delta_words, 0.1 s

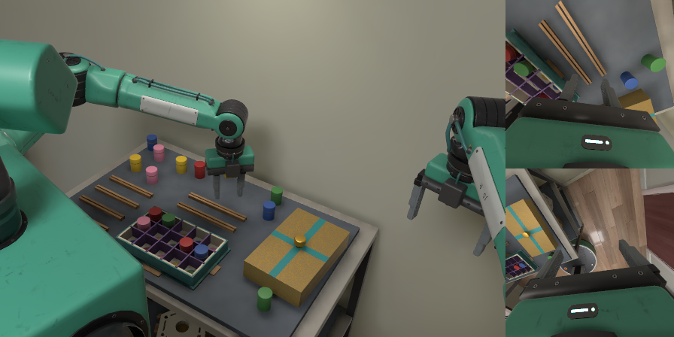R 355 543 611, 0 100 0, 72 0 -70, 110. L -22 751 952, -1 100 0, 97 1 24, 46. Base. Camera 858, 3 58 82, 100 -5 0

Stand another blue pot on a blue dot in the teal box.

R right 0 tipaway 0 L right 53 down 1 away 8 tipaway 0 B500500500
